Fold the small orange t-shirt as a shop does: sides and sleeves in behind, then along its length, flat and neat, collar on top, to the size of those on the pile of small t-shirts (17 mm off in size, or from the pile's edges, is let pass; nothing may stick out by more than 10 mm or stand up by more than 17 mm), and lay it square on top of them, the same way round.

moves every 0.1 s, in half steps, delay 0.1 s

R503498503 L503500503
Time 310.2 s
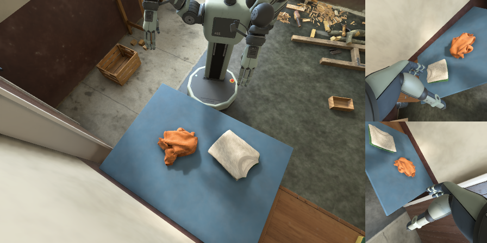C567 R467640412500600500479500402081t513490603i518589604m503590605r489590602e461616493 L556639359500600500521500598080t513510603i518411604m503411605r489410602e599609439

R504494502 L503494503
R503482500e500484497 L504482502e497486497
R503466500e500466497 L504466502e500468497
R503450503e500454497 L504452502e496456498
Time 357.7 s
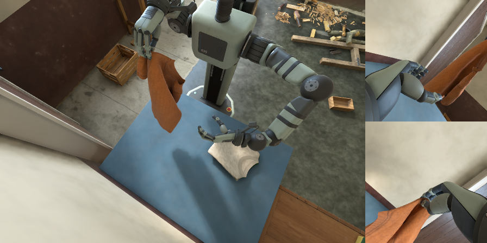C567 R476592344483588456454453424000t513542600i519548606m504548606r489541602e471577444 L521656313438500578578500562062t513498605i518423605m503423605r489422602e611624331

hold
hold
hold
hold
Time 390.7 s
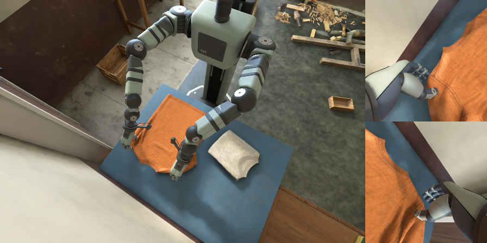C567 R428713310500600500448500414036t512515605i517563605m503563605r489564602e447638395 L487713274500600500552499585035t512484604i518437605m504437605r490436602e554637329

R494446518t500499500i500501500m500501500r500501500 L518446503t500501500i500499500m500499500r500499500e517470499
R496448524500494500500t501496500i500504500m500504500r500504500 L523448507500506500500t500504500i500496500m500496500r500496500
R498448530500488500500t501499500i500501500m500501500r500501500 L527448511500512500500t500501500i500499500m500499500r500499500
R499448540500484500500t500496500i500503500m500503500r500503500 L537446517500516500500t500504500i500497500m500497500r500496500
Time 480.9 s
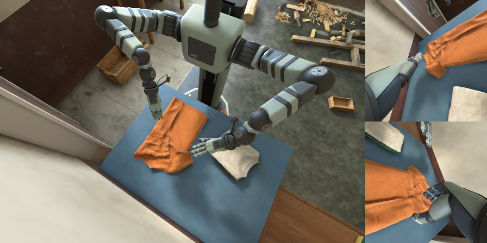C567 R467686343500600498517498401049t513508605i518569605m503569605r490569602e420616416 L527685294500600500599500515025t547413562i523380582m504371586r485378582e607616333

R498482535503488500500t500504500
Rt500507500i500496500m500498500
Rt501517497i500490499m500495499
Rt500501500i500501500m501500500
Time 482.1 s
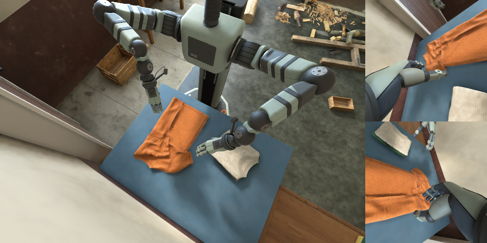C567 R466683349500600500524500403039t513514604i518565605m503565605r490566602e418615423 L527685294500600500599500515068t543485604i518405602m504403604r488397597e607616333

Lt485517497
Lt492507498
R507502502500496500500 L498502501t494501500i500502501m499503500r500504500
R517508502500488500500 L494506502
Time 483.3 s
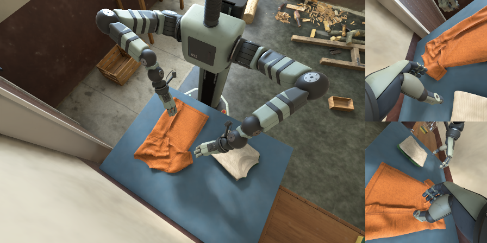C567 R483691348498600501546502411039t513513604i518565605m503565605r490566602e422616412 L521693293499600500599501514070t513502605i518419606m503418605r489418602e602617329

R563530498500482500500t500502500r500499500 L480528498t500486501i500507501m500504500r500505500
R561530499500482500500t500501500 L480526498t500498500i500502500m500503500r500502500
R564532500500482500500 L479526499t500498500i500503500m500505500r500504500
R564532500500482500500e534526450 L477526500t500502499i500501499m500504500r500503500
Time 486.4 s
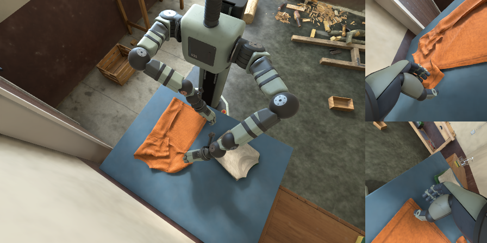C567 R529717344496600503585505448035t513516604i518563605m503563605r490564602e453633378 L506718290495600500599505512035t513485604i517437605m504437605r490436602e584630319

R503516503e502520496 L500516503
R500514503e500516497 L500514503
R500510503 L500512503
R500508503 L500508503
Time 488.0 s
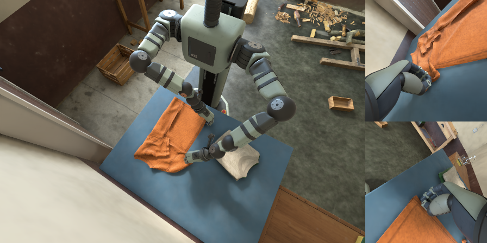C567 R528722345494600503585507448000t515545597i518549603m503547601r490552602e453637377 L504723290490599499599510512000t513459599i515451603m503453601r490449602e584635318

R497498505503500503500t498484508i500504503m500505505r500499500 L496498501499500506500t504481489i501518493m500505499r500504500
R497498505t498485507i499501502m500503504r500499500 L496500501498500504500t504480488i502519492m501506499r500504500
R495500504501500502500t499488506i500499502 L497500503498500504500t503479487i499520491m501505499r500504500
R494502505501500502500t501506499i500497499m500498499r500496500 L497498503499500506500t504486492i497513494m501506499r500504500
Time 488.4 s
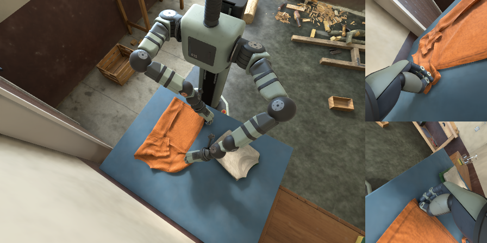C567 R527721346493600504585508448003t513533603i518549605m503549605r490549602e453636377 L504723290486599498598514511000t512452596i518459602m504456602r490454603e585636318

Rt503523490i499489495m500494497r500496500 Lt505486491i499513493m500507497
R494502505501500504500t505534479i499482490m501490495r500496500 L497500503501500504500t500515508i500494503m500498502r500503499
R495500504t505529480i499483491m501491496 L497500503500500503500t501512508i500497503m500501502r500506499
Rt505525483i499482491
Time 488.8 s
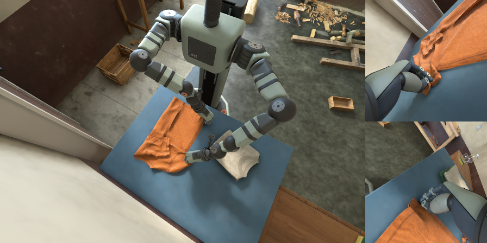C567 R526721346491599505585511448000t512544600i517547604m504545603r490545603e453635377 L503722290483598498598518511000t512453598i518457604m503457603r490457602e586637318

Rt500490505i500501501m500501502r500497500 Lt501509506i500502501m500503501
Rt500493505i499499501m499499502r500494500 Lt501507505i499504500m500504501
Rt500495504m499498502 Lt501506504i499506499m500505500
Rt500501502i500497501m500496501 Lt502500501i498507498m501503499
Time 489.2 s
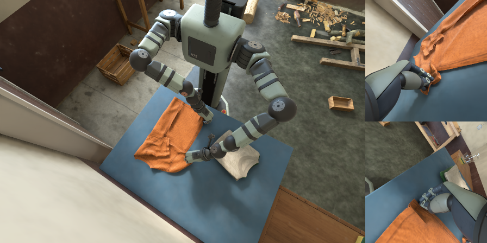C567 R526721347491599505585511448000t512539604i518546605m503544605r489541603e453635377 L503722290482598498598518511000t512454602i519455606m503459606r490462602e586637318

Rt501503500i500496500m500495500 Lt504483492i497518492m502509495
Ri500495500m500495500 Lt506471482i496525487m502513493
Ri500494498m500496499 Lt507469478i496527485m503514492
R498504504500500500500 Li496524486m502511494
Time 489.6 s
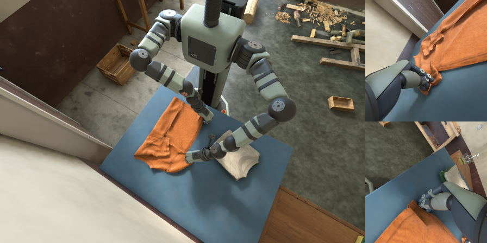C567 R526721346491599505585511448000t512537605i518544606m503540606r490539603e454635377 L503722290482598498598518511000t511450601i518459605m503465603r490462602e586637318

Rt502517494i499492497m501495497 Lt508475481m501507496
R498502504t504531485i497484493m501491495 Lt507478483
Rt507541473i496477487m502487492
hold
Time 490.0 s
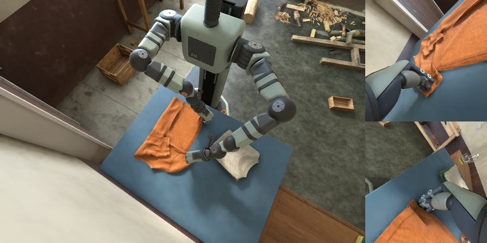C567 R526721346491599505585510448000t512541604i519543606m505540606r490539603e453635377 L503722290482598498598518511000t511446598i518461604m504468602r490462602e586637318

Rt507537475i496478487
hold
Rt507532477i497479488
Rt507528479m501494496
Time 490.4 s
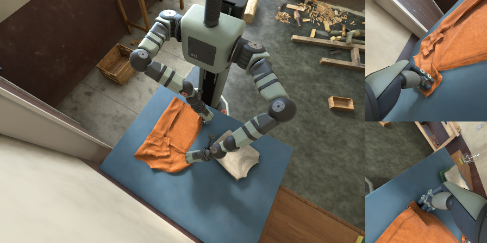C567 R526722347491599506585511448000t511552600i518540604m504532602r490539603e453635377 L503722290482598498598518511000t511446598i518462604m504468602r490462602e586637318

Rt508524482i497481489
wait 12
R501492502499500498500t507521484i497482490m501496498 L500492503500500497500t507479485i496520488m501505497
R503486500497500497500t505512493i498488494m500500499r500501500 L500484503499500493500t505489493i498514493m500501499r500499500
R504480499496500495500t503492502i499499499m499508502r500505500 L498476501501500492500t503508503i499502499m499493502r500495500
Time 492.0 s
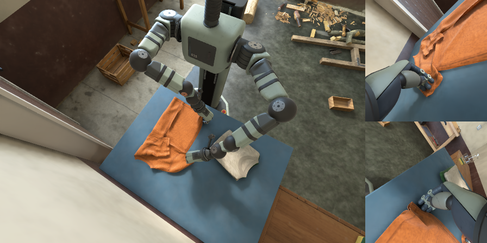C567 R527721346492600505585510448000t511554599i518539604m504532602r490539603e453635377 L503722290484599498598516511000t511446599i518462604m504468602r490462602e586637318

R504476499498500494500t502484506i500501501m499508504r500503500 L497472503501500492500t502515506i500499500m499492503r500497500
R503478500t502481505i500504501m499511504r500505500 L497476503501500492500t501519506i500497500m499490503r500495501
R503484500497500497500t501483506i500502501r500502500 L497482503501500492500t501517506i500498501m499490504r500498501
R501490502497500497500t501481505i499504500m499513504r500505500 L498490501t501519506i500495501m499489504r500495500
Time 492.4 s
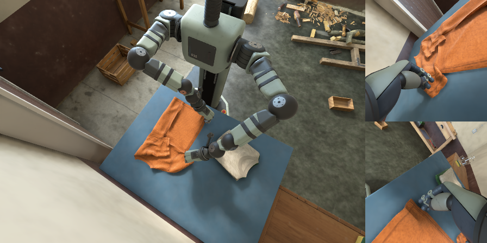C567 R528717346495600504585507448000t511550599i519543606m504534601r490543602e452633378 L503717290490599499599510512000t511448599i518459604m504466601r490457602e584632318

R500494503497500497500t501486506i500501499m499510505r500500499 L498496501499500496500t500517507i500497500m499490504r500499500
R498496504t500483507i501507500m498513505r500503500 L497498503t500520507i501493499m498486504r500496500
R498496504499500498500t500485507i501503498m498512505r500499500 L497498503500500497500t500516507i501498498m498490504r500501500
R498496504499500498500t500481507i501507498m498515505r500503500 L497498503500500497500t500519507i502494498m498487504r500498500
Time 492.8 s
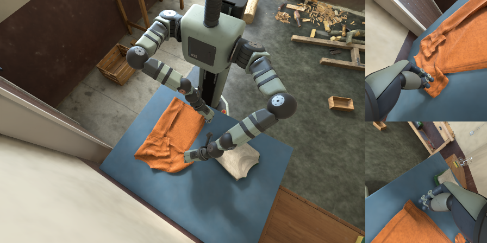C567 R528716346496600502585504448000t511548600i519542605m504535600r490546602e451633379 L502717290492600499599508511000t511450599i519459604m504464600r490454602e583630319

R497498505499500498500t499485505i501503499m498510504r500499500 L496498501499500496500t499517506i501495500m498491504r500501500
R495498504499500498500t499481505i501506501m498512505r500503500 L496498501499500496500t498520505i501492501m498488504r500497500e490504498
R495498504499500498500t498484505i502502501m499507504r500499500 L497498503500500497500t498518505i501495501m499491504r500499500
R498498504499500498500t498480505i501506502m498511505r500503500 L497498503500500497500t498522505i502491502m498488504r500496500
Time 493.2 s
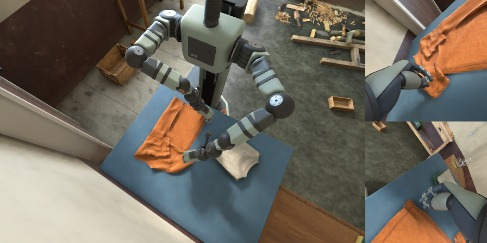C567 R527715346497600502585503448000t512548601i519543602m503539600r490547602e450633379 L502716290495600499599505511000t512451600i519458602m503461600r490453602e581630318

R498498504499500498500t498482505i501505502m498509504r500501500 L497498503500500497500t497519506i502494502m499491504r500499500
R498498504497500497500t497479504i501509502m498513504r500504500 L497498503500500497500t497523506i503490503m498487505r500496500
Rt497476505i502512502m498514504r500505500 L497498503500500497500t496526506i503487503m498486505r500494500
R498498504t497474505i503516502m498516504r500507500 L497498503500500497500t496528505i502483503m498484504r500491500
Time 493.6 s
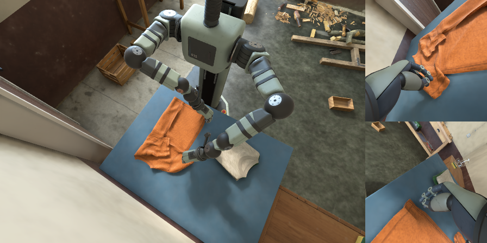C567 R527715346499600500585501448000t512544601i520545603m502543601r489550602e448633380 L501717290497600500599503512000t512456601i521455602m503456601r489450602e580630318

Rt499478502i501514501m499513502r500510500 L500498503t498521502i500486502m499487502r500491500
Rt500485500i500511501m499513501 Lt501514500i499488501m500487501r500489500
Rt501491499m500510500r500506500 Li498492501m500489501r500491500
Ri498503500m500506500r500506500 Lt502505500i498496500m500494500
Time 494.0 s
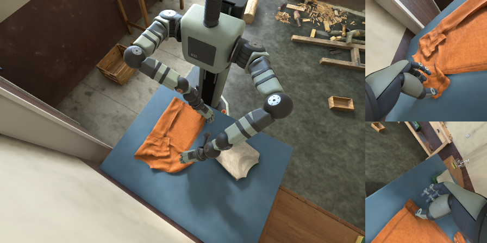C567 R527715346499600500585501448034t510516605i522564605m501562605r489560602e448633380 L501716290498600500599502512035t510485605i521436605m501438605r489437602e579629318

Rt501498500i497501500m502502500 Li498499500m502498500r500498500
Lt501501500
R500502503t501500500 L500500503
R501504502 L501504504t501500499i499501500
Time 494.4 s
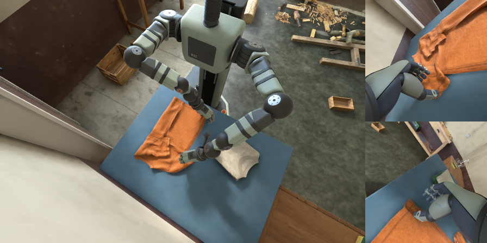C567 R527715346499600500585501448040t511513605i519565605m502565605r489565602e448633380 L501716290498600500599502512041t511488605i519433605m503434605r489434602e579629318

R503508500 L501508504
R504512499t501501500i499499500m501499501 L501510504t501499499i499501500
R506516501 L503512503
R506516501 L501512504t501500500
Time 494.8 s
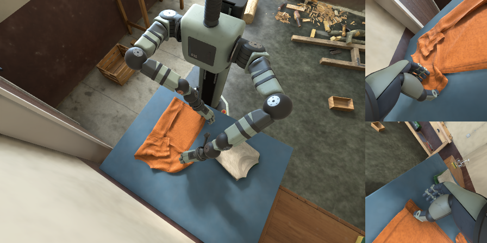C567 R528717346499600500585501448039t512514605i518565605m503565605r489565602e449634379 L502718290498600500599502512040t512487604i518434605m503434605r489434602e579630318

R503514500e500516497 L500512503
R498512501e500520497 L500512503
R497512503 L500512503
R498510501 L500510503
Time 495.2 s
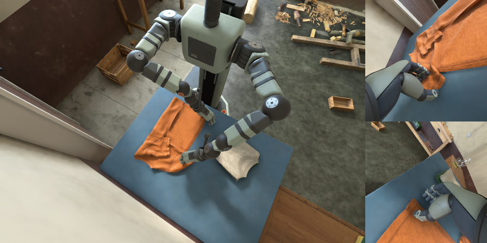C567 R528720345499600500585501448038t512514605i518565605m504565606r489565602e449637378 L502721290498600500599502511040t513487604i518435605m503434605r489434602e579632318

R500508503 L501508502
Lm500500501
Li500499500
Rt502500499
hold
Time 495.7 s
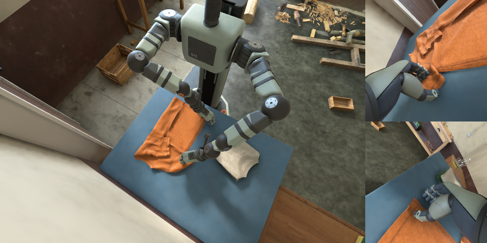C567 R528721345499600500585501448038t512514604i518565605m504565606r489565602e450638378 L501722290497600500599503511039t513487604i518435605m503435605r489434602e578633318

Rt501501500m500499500r500497500 Lr500503500
R498504504t501508499i500496499m500497499r500494500 Lt501489499i500505500m500503500r500506500
R495504504t502518497i500490499m500495499 L501508502t502475495i499513498m500507499
R494504505t503530491i499484496m500491497 Lt503464487i499521495m500511497r500504500
Rt503528490i499485496m500491497r500497500 L503506503t503468485i499522493m500513497r500505500
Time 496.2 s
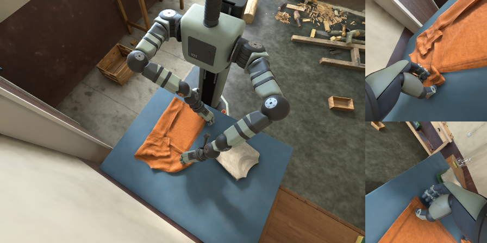C567 R527721346499600500585501448023t513524603i518558604m504561605r489560602e449638378 L501722290497600499599503511017t514471602i517442604m503440604r489439602e578633317

R498500504t503522491i499487496m500490498r500495500 L503506503500500500500t502483492i500515496m500510498r500507500
R497498505t501510496r500494500 Lt501492497i500511497m500505500r500507500
Rt501507498i500491498r500494500 L501504504t500495499i500509498r500506500
R495498504t501506498m500497500r500495500 Lt500497500i500508498m500503500r500505500
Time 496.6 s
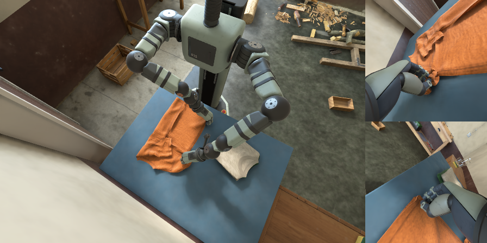C567 R527722346499600500585501448000t514540598i517551603m504551603r489554602e449639379 L501722290496600499599504511000t514460599i517448604m503448603r489447602e578633317

R495500504t500502500i500493499m500498501r500496500 L500506503502498499500t500500501i500506499m500502500
R497500505t501507498i500490497m500496500r500496500 Lt500494498i500510497m500504499r500503500
R497500505t500506499i500491498 L501506504500500500500t500494498i500508498m500503500r500503500
R495500504t502514494i500486495m500494498r500497500 Lt502486493i500513495m501506499
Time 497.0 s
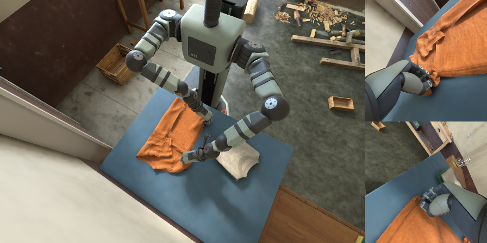C567 R526721347499600500585501448000t514539600i517551604m504549604r489549602e448638379 L501722290496600500599504512000t514462600i517450604m503450603r489451603e578633317

R495502504t502514493i500485494m500494498 L501506504500500500500t502480489i499517493m501507498
R494502505t503522487i499480491m500491497r500497500 Lt503477486i499519492m501508497
Lt503476485i500520491m500508496r500501500
R495502504499500498500t503523485i497479490m501491496 L501506502500500500500t504475485i501521491m500509497r500502500
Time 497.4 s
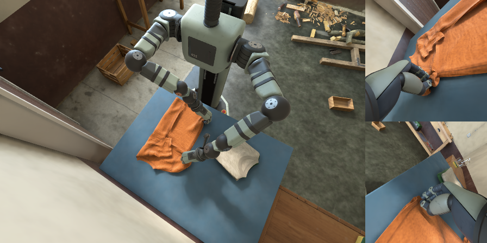C567 R526721347499600500585501448000t514541600i520549605m503547604r489546602e447638379 L500722290495600499599505512000t513462600i515450604m504452604r489453602e578633317

R495502504t503523484i496479490m501491495r500498500 Lm500509496
R495500504t504523485m501490496r500498500 Lt504474484i501522490r500502500
Rm501490495 L499508506502500499500t503474483i498523489m501509496r500502500
Ri497480490 Lr500502500
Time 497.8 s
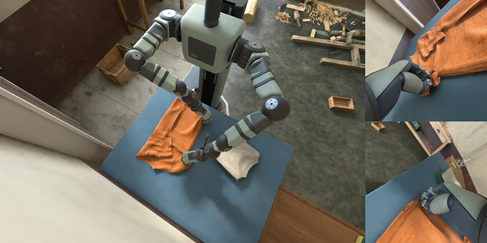C567 R525721347500600500585500448000t513543600i519547604m503546604r489544602e446638380 L500722290494600499599506512000t514461601i517450605m503454604r489455603e579634317

Rt505523485i497479490m501489495r500498500 Lt504473483
L501508504m500509496
Rt505523484i498478489m502489495 Li498523489
Rt506524484r500499500 Lr500501500
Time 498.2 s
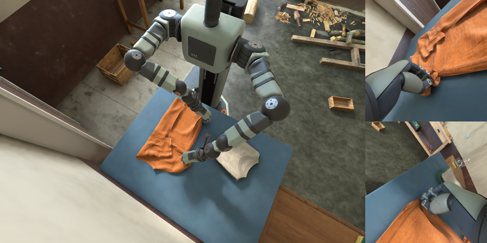C567 R525721348500600500586500448000t512543600i518547605m501545604r489542603e446638380 L500722290494600499599506512000t515461601i518450605m504454604r489457603e579634317

Ri498477489 Li498524488m501509495
Rm501489494 Lt503472482m501509495
hold
Rt505525483m501488494r500499500
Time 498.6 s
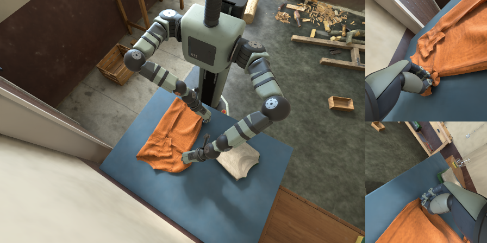C567 R525721347500600500585500448000t512543600i518547605m502545605r489541603e446638380 L500722290494600499599506512000t515461601i518450605m504455604r489457603e579634317

Ri498477488
R498500501 L501504504
R498494501t506526483 L499496506
R498488501r500499500 L499488506i498525488r500501500
R498484504 L497480505m500510495
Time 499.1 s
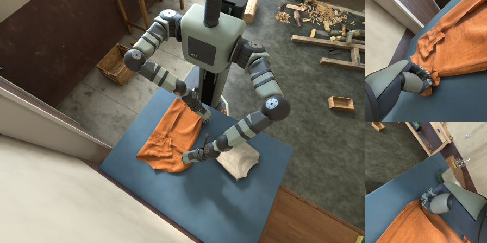C567 R525721347500600500585500448000t512543600i518547606m501545605r489540603e446638380 L500721290494600499599506512000t515461601i518450606m504455604r489457603e579633317

R498484504t506526482i498476487 L497476505500502500500
R497484505499500498500m504488494 L493474508499504498500
R495484507r500499500 L492476509499504498500t503472481i498526487m502508496r500501500
R492484506m502487493 L488474507499506498500
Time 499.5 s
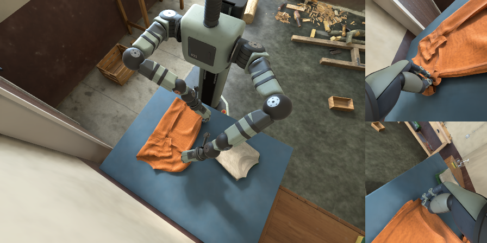C567 R525718348500600500585500448000t512544601i518547606m502545606r489540603e445636381 L500717290495600500599505511000t515460601i518450606m502458603r489458603e579631318

R492484506499500498500 L486474508500506497500
R491484508497500497500 L483472511499508496500
R488484510t504526482i496476488 L480472514499508496500
R483484511497500497500 L477474516499510496500
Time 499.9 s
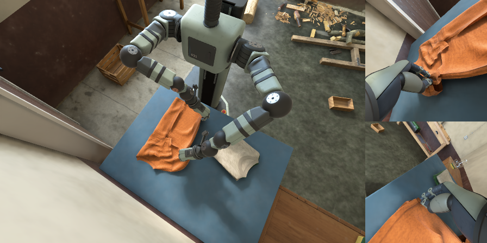C567 R523715349502600499585498448000t514544601i520547606m507546606r489539603e443634383 L497712292497600499600503506000t515460601i518450606m503458603r489459603e577627319

R483486514499500496500 L474474519499512496500
R483486514498500494500i496476487 L471476521499514496500
R481488515496500495500 L469478519499514496500
R479488515496500495500e469506522 L467480519499514493500
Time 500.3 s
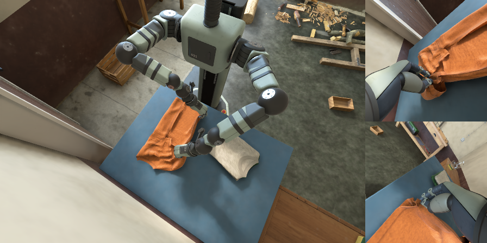C567 R520712351505600498585495448000t513543601i520547606m507547607r489539603e438632386 L492707295500600499600500498000t515460601i518450606m503458603r489459603e572623320

R477490516496500495500e464508526 L465482523499516493500t503472481
R477492516498500494500 L463486525498516494500
R477496516498500494500 L463490525498518494500
R478498518496500495500 L462494523499518493500
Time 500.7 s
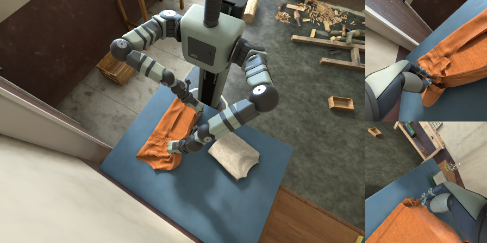C567 R515710353508600495585490448000t513543601i520547606m507547607r489539603e432633391 L485704299504600498599496487000t515460601i518450606m503458603r489459603e564621321

R477498516496500495500 L463498525499518493500
R479500515498500494500 L465502523498516494500i498527487
R479502515498500494500 L466504522498516494500
R481506515496500495500 L468506521498514494500
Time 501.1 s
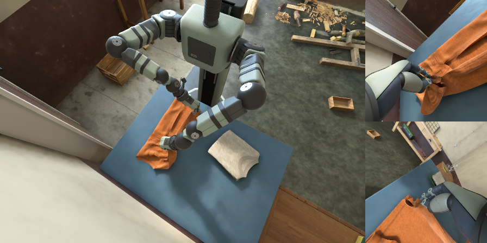C567 R511710356512599493585486449000t513543601i520547606m507547607r489539603e426635397 L477703303509600496596491474000t515460601i518450606m503458603r489459603e554620323

R483508514497500497500 L472510520499514496500t503471481r500501500
R484508513497500497500 L475514517499512496500
R486510511497500497500 L479516515499510496500m501508496
R488510510497500497500 L480516516499510496500
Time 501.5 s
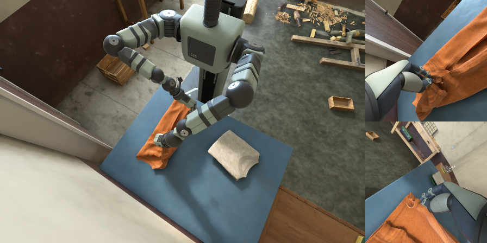C567 R507711358515599491584483449000t513543601i520547606m507547607r489539603e421637401 L471706307512599494593487465000t515460602i518450607m503458603r489460603e545622326

R488512507 L483518514500510497500i497528486
R491512508499500498500 L486518511500508497500t503471480r500501500
R494512505 L491518508499506498500
R497512505499500498500 L492520506499504498500i497529486m502506497
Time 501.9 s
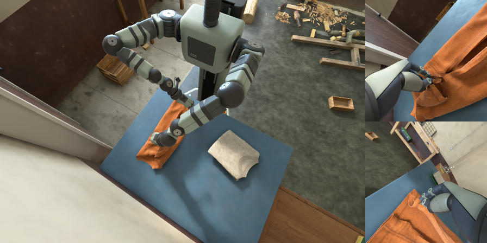C567 R504714360516598490584481449000t513543601i520547606m507547607r489539603e419640405 L467709309514599494590484459000t515459602i519449607m502460603r489460603e539625327

R498512504499500498500 L494518505
R497510503 L497518505500502500500
R498510501 L498518504m501507496
R500510503 L501516502
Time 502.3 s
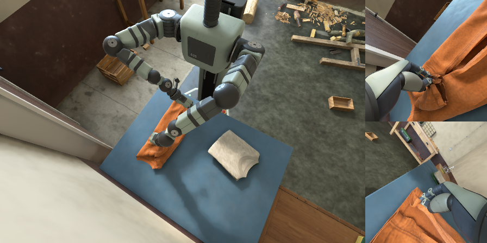C567 R503716360517598489584479449000t513543601i520547606m507547607r489539603e418642406 L465714310515599493589483457000t516459602i519449607m503460603r489461603e536628328

L501512502
R501502502
hold
hold
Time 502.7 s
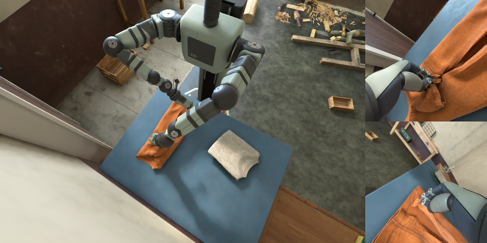C567 R503718361517598489584479449000t513543601i520547606m507547607r489539603e418643406 L465716310515599493589483457000t516459602i519449607m503460603r489461603e535630328

hold
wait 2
R506500501 L506498501
hold
hold
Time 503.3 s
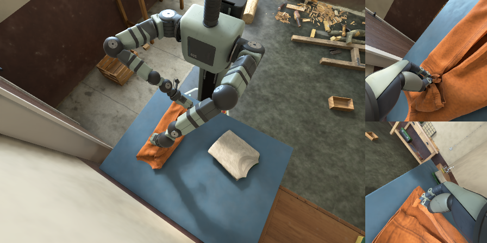C567 R503718360517598489584479449000t513543601i520547606m507547607r489539603e418644406 L465716310515599493589483457000t516458602i519449607m503460603r489461603e536630328

hold
L501498502
hold
R501498502t503520488i497481491m497487493r500502500 Lt501478487i498525489m501504498r500499500
R500498503503500503500t501505498i497490496m497492496r500505500e500502500 L501498502t499493497i498515494m500499500r500496500
Rt500488503i499501499m498501498r500509500e502500499 L500498503501500502500t497510503i499504498m500492502r500493500
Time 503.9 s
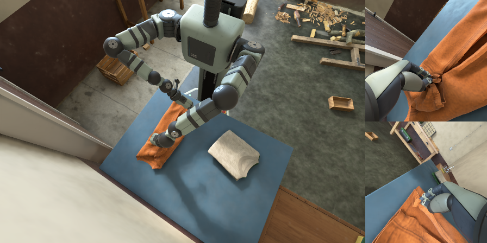C567 R503718360517598489584480449000t512543601i518547606m503547607r489540603e418644405 L465716310515599493589483457000t516458602i518449607m504460603r489461602e536630328

R500498503503500503500t501489503i500497499m501499498r500505500 Lt497509503i500506498m500495502
R497498503502500506500t501484504i500500499m501502498r500506500 L500498503503500503500t496514503i500504498m500491502r500493500
Rt501488503r500503500 Lt497509502i500503499m500496501r500497500
R498500504503500503500t501492501i500505500m500505500r500505500 L501498504501500504500t499506500i500497500m500495500r500495500
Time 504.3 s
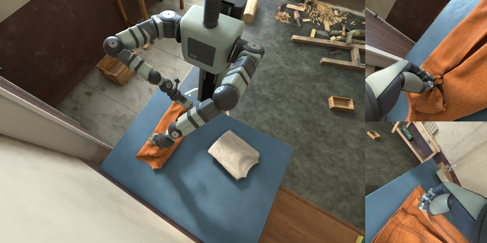C567 R503718361514599491584484449004t512531604i518547605m504547605r489548602e418642405 L465716310513599494589485457004t513469605i517453605m504452605r489453602e536630327

R498498504504500505500t500499500i500502500m500502500r500502500 Lt500500499i500498501m500500499r500499500
R497498505t500499499i500505500m500504500r500504500 L498498504t500501499i500495500m500497499r500496500
R497498505501500504500t500501499i500502500m500501500r500502500 L498498504501500502500t501500500i500498500m500499500r500499500
R495500504502500506500t500497500i500505500m500504500r500505500 L498500504503500503500t500504500i500495499m500496500r500496500
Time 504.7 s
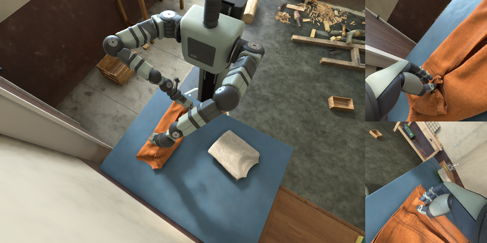C567 R502718362512599493585486449012t513527604i518551605m504552605r489552602e419641404 L464716311512599494589487456010t512472604i517450605m503449605r489449602e537630327

R495498504504500505500t500498500i500502500m500502500r500502500 Lt500502500i500498500m500499500r500498500
R495498504504500505500t500495500i500504500m500505500r500505500 L501498502500500503500t500504500i500495500m500496500r500495500
R495498507t500493500i500507500m500507500r500507500 L501496502500500503500t500502500i500498500m500498500r500498500
R493500508503500503500t500491500i500508500m500509500r500508500 L500496503503500503500t500504500i500496500m500495500r500495500
